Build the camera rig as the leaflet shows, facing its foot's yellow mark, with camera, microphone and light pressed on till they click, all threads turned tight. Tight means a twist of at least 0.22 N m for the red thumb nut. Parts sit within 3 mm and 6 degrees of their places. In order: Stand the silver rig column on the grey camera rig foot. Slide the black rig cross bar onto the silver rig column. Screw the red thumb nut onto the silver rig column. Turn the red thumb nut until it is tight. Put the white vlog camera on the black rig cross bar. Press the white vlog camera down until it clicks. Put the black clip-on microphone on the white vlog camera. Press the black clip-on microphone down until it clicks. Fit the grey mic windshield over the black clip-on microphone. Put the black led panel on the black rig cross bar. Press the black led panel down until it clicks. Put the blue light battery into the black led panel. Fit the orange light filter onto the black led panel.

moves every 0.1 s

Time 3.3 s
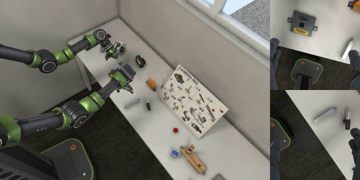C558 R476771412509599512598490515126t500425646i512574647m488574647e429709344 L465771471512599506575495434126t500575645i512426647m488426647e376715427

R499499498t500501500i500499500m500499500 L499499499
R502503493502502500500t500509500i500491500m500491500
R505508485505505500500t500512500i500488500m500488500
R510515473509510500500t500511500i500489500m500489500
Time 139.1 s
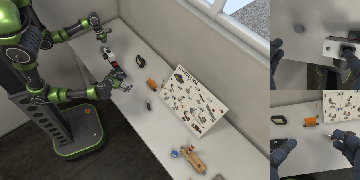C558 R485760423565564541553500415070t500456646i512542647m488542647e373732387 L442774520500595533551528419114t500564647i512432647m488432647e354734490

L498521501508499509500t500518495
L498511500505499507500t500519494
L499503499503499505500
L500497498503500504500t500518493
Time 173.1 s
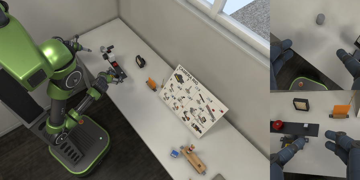C558 R467782450555564553569501428038t500472645i512527647m488527647e395754341 L404784516526581552594491467080t500549646i512451647m488452647e321762424

L518503539479485502500t500489500i500511500m500511500
L519503540479485502500t500496500i500503500m500503500
L518504540479486502500t500484498i500512499m500512499
L519505540479486501500t500498500i500502500m500502500
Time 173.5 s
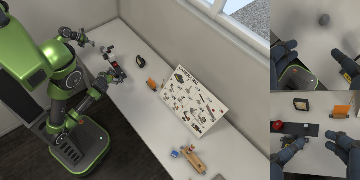C558 R467782450555564553569501428038t500472645i512527647m488527647e395754341 L410785529517592535598488485057t500536645i512461647m488462646e336766443

L519506539479486501500t500485497i500512498m500512498
L519507538479485501500t500505500i500499500m500498500
L519509538479485502500i500498500
L518511538479485502500
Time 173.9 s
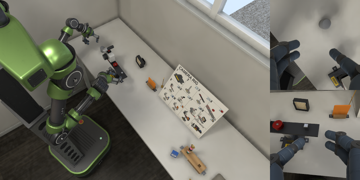C558 R467782450555564553569501428038t500472645i512527647m488527647e395754341 L416788541511598515599488504058t500538645i512463646m488463646e347765461

L518513537479486502500
L518516536479486501500
L518519534479486501500
L517522530481486501500
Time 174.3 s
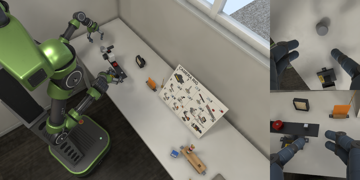C558 R467782450555564553569501428038t500472645i512527647m488527647e395754341 L422794552509599492597493522061t500540645i512461646m488461646e357759478

L516525525483488501500
L513524518486490501500
L509522512489492501500
L505514506
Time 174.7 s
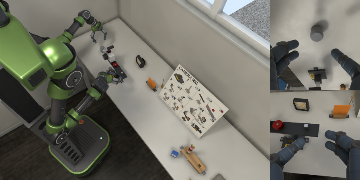C558 R467782450555564553569501428038t500472645i512527647m488527647e395754340 L427802558509597477594500533061t500540645i512461646m488461646e362752489

hold
hold
L500500499500500500500
hold
hold
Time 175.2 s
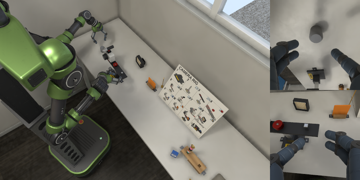C558 R467782450555564553569501428038t500472645i512527647m488527647e395754340 L427803558509597476594500535061t500540645i512461646m488461646e363751491

hold
L500507499
L501515498
L502524496
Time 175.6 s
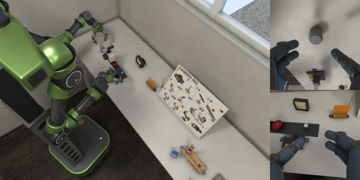C558 R467782450555564553569501428038t500472645i512527647m488527647e395754340 L427806558509597475594500534061t500540645i512461646m488461646e363751491

L503529495
L503532494
L502533494
L502530494
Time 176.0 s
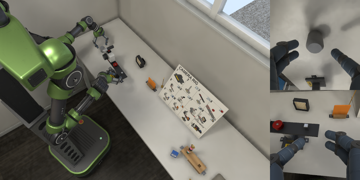C558 R467782450555564553569501428038t500472645i512527647m488527647e395754340 L428816557509597475594500534061t500540645i512461646m488461646e364751490

L501525495t500496500i500504500m500504500
L501518496t500495500i500505500m500505500
L501513497t500495500i500505500m500505500
hold
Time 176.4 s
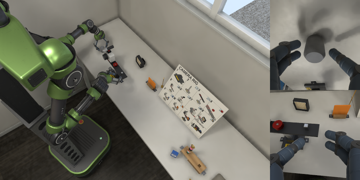C558 R467782450555564553569501428038t500472645i512527647m488527647e395754340 L429823556509597475594500535052t500535645i512466646m488466646e364751490

L500503498t500490499i500508499m500508499
Lt500496500i500503500m500503500
Lt500491499i500507499m500507499
Lt500497501i500504501m500504501
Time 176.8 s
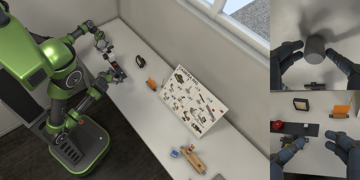C558 R467782450555564553569501428038t500472645i512527647m488527647e395754340 L429823555509597476594500535039t500527645i512472646m488472646e364751490

Lt500497501
Lt500497501i500504501m500504501
Lt500496500i500505500m500505500
Lt500496499i500503499m500503499
Lt500488496i500509497m500509497
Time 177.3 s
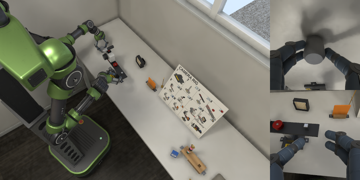C558 R467782450555564553569501428038t500472645i512527647m488527647e395754340 L429823555509597476594500535033t500525646i512475647m488475647e364751490

Lt500481492i500514495m500514495
Lt500479492i500516495m500516495
Li500517495m500516495
Lm500517495
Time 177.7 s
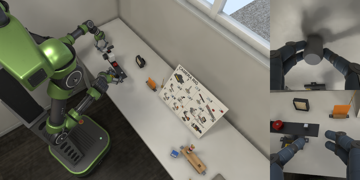C558 R467782450555564553569501428038t500472645i512527647m488527647e395754340 L429823555509597476594500535026t500521644i512477646m488477646e364751490

Lt500483494
hold
hold
L499491499t500485495i500513496m500513496
L499482498501500499500t500486495m500512496
